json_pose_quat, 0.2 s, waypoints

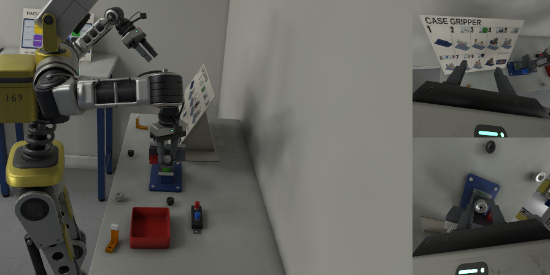R 383 -86 112, 0 0 -100, -93 -37 0, 35. L 393 355 329, 66 -34 -67, -46 -89 0, 62. Base. Camera 99 -1420 821, 27 87 -42, 96 -26 8
{"right": {"position": [0.383, -0.086, 0.112], "rotation": [0.000, 0.828, -0.560, -0.001], "gripper": 0.035}, "left": {"position": [0.393, 0.355, 0.329], "rotation": [0.097, 0.887, -0.215, 0.396], "gripper": 0.062}, "base": [0.000, 0.000, 0.000]}

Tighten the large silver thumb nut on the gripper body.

{"right": {"rotation": [0.001, 0.933, -0.360, -0.001]}, "left": {"position": [0.393, 0.354, 0.329]}}
